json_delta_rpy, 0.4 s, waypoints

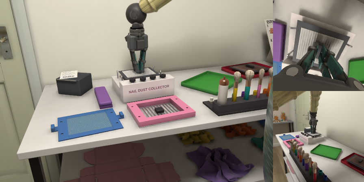R 817 6 101, 0 0 -100, -22 -98 0, 12. Base. Camera -53 512 387, 81 -46 -37, -50 -86 -4

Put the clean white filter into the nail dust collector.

{"arm": {"position": {"x": 0.8, "y": 0.2, "z": -8.1}, "grip": 0.08}}
